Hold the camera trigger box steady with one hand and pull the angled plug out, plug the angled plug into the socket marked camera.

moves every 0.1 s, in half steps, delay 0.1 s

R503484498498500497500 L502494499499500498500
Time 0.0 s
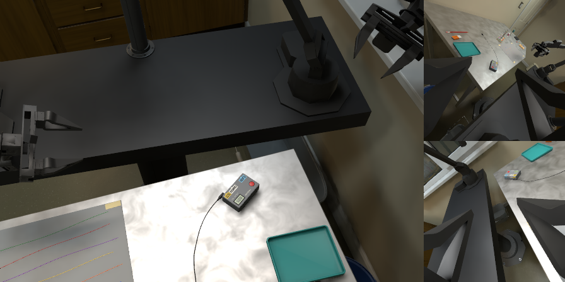C554 R428668369590541516507523403066 L575649401436533431423469556066

R506482498492498496500 L496496498499500496500
R513478501485492496497 L492498499500498493500
R521476502469484498500 L484498494501496484500
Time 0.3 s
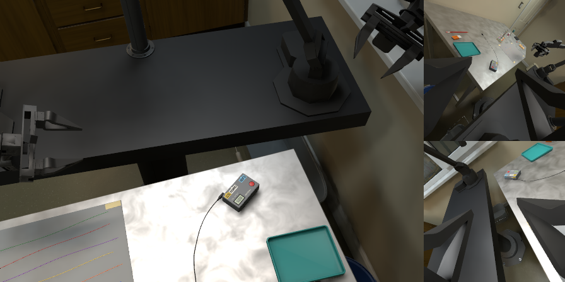C554 R428669369590541516507522403063 L575650401436533430423469556066

R530476504456474500496 L477500492504494478500
R537482503435462502500 L471502486504494470500
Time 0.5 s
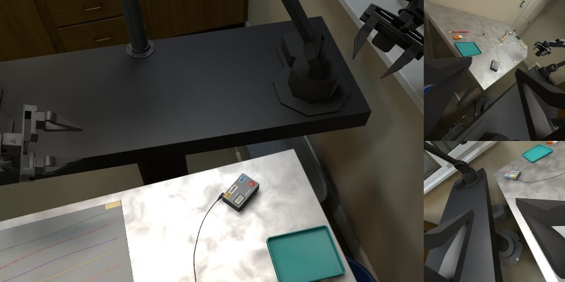C554 R429668369589542517511515402059 L574650400439536430421471554066

R544486503419450503496 L466504483505492465500
R554486503406442505500 L458506478502496464500
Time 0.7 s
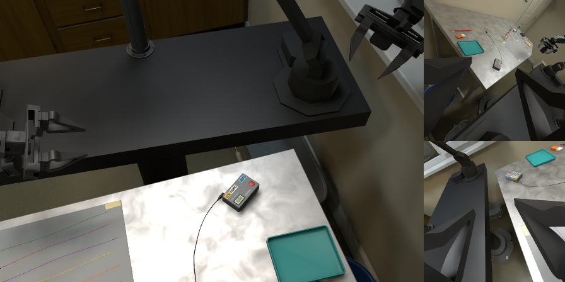C554 R431668369587547518522499402055 L572650399443542429418477552066

R561486503400434504496 L448508475501502467500
R569486505396430502500 L439510472503512476500
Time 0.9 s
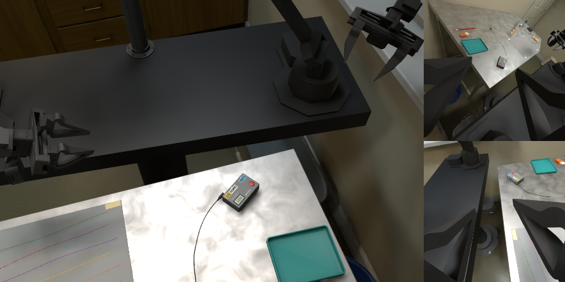C554 R435668370582553520537476410051 L569651398448548429415484551066

R576486503395426501496 L430514471504520482500
R583486503395426501500 L425518470506524488500
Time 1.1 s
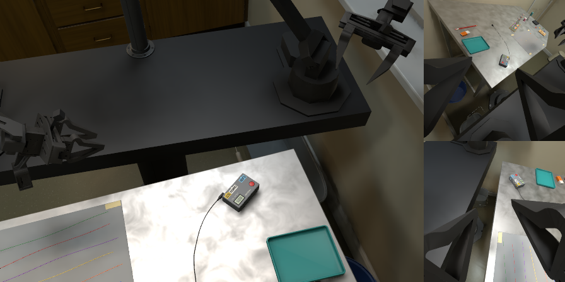C554 R439669370577560520554454430047 L564652395449552431416489553066

R587488505395424501496 L423522471506526491500
R591490507397424500500 L424526468507524493500
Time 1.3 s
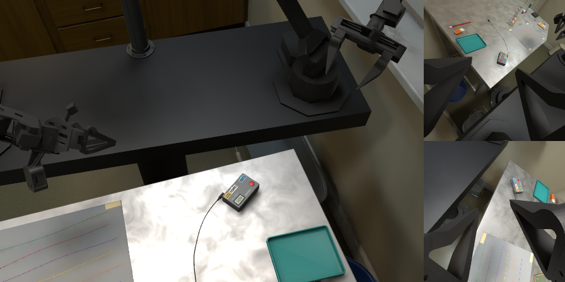C554 R445669371573566518567439457043 L558653393446555436420490559066

R593492507398424498496 L426534464508522494500
R594494505398426498500 L426538464508520494500
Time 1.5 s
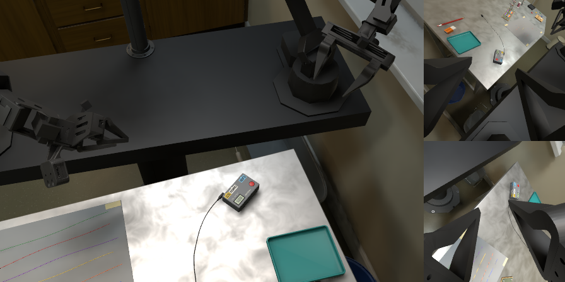C554 R452670372568572514573432491039 L552656391443558441424491564066

R596496503401426499496 L428540468508518494500
R594496502402426501500 L431536468507514493500
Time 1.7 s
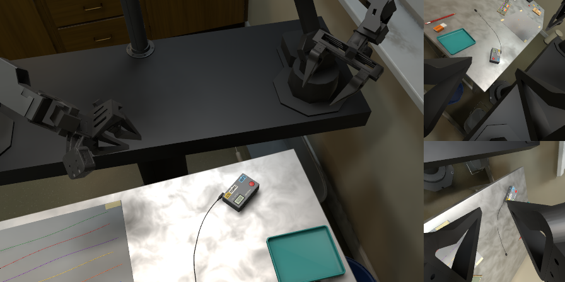C554 R458672372565575508572435524035 L546659388441560446427490568066

R593496500404426502496 L433532464504510492500
R588498496404428502500 L434532459504508492500
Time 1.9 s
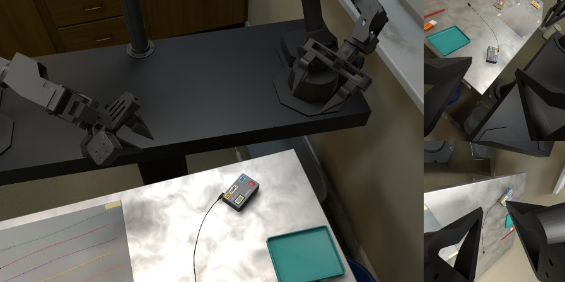C554 R465673372563578502565446554031 L541662386440562450430489571066

R587500495403428505500 L436536455503506493500
R585500492404430507500 L440542457503502490500
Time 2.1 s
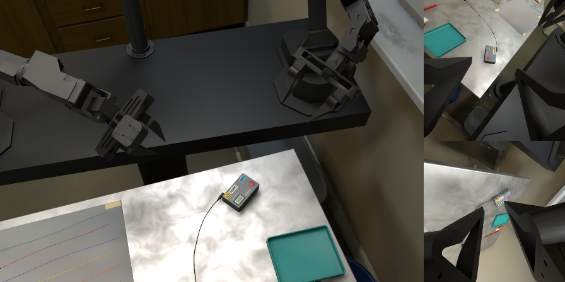C554 R471675372561579495552465578031 L536666383440565453431489572066

R584500490405430508500 L445548463503498490500
R578500489408432511500 L450548467500496490500
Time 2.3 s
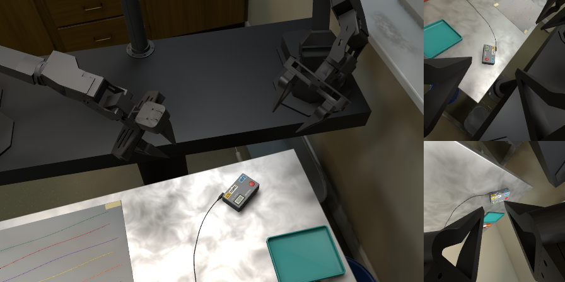C554 R477678372560579486536488593031 L531670380442567454431489572066

R571502486407434514500 L455546468499494491500
R566502485407434517500 L461544469496492491500
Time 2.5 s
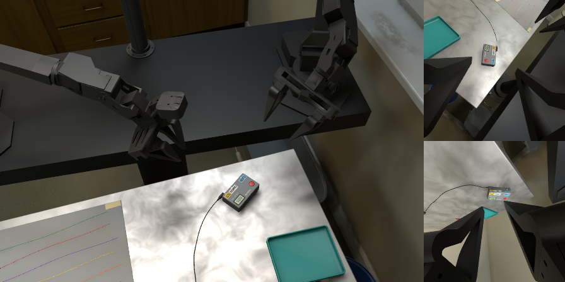C554 R482680371560577479517513598031 L527674378444569454431491571066

R558502486409434520500 L468542471494490492500
R550498487413438522500 L472538474491490491500
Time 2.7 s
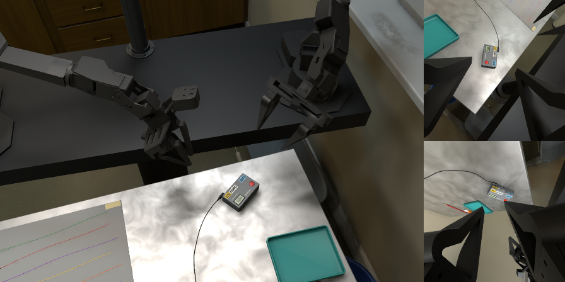C554 R487683369559575471498538593031 L524678376447570453429493570066

R542496487417442522500 L475534476493488493500
R535492487425448522500 L479530478493490493500
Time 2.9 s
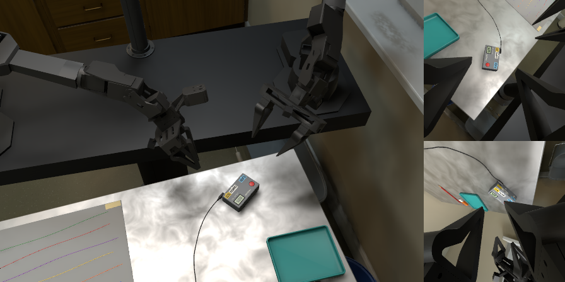C554 R490686368559573464479557580031 L522682374450571450427496568066

R532492490433454520500 L482524481491490494500
R526490492447464515500 L483516480
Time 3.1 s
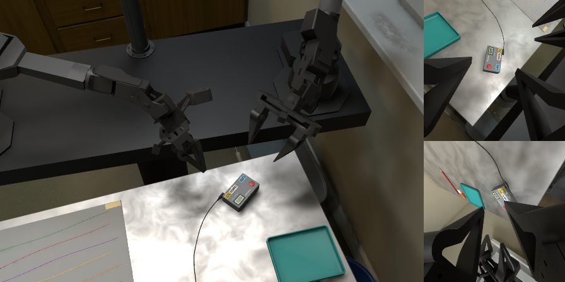C554 R492688367559569458463569563031 L521684372453571448424498565066

R524486493461474508500 L484506477492496499500
R521480495475484503500 L486498480
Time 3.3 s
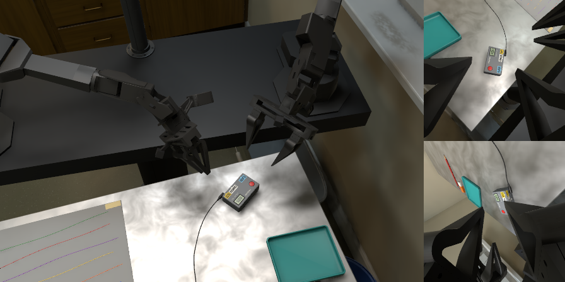C554 R493689366559567455453574549031 L520686371455571445423500564066

R518476497 L488494484
hold
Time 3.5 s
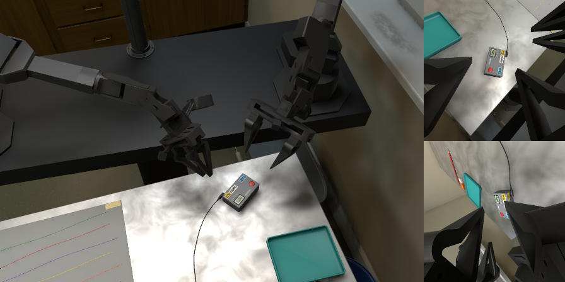C554 R494690366559566453450575543031 L519687370456571445423501563066

hold
hold
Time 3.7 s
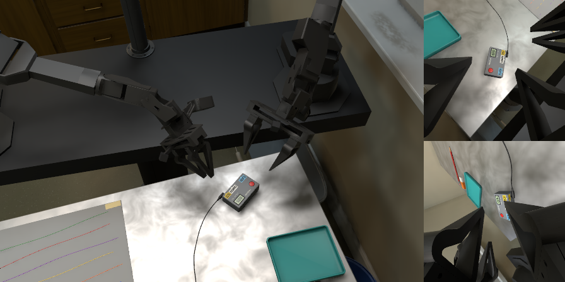C554 R494690365559565453449576542031 L519688370456571445423501563066

R511472505498498494482 L492484489496500501500
R507478507 L489490488497500500500
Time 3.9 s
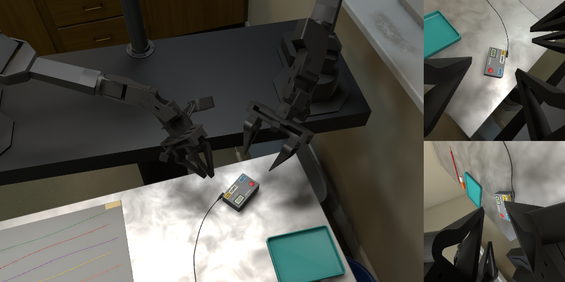C554 R494691365559565453449576541028 L519688370456571445423501563066

R505486507499498496500 L485502486500498497500
R504494509 L480520485505498494500
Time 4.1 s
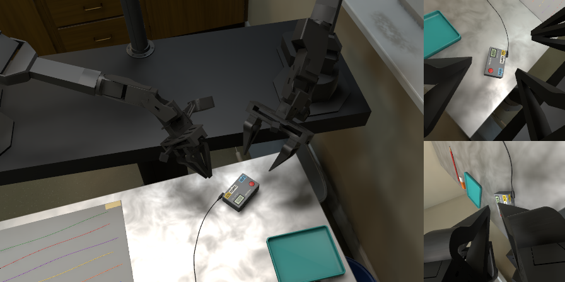C554 R494690365559565452449576541013 L519688370456571445422501563066

R504502509 L473538482510500490500
R505510511 L468554479514500488500
